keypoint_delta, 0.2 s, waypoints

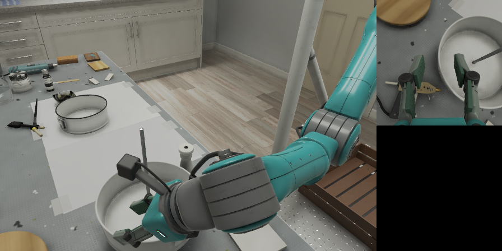R -94 390 293, -65 68 34, 33 -14 93, 45. Camera 574, 0 55 83, 100 0 0

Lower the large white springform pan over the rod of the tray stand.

R505489496500499501501499500
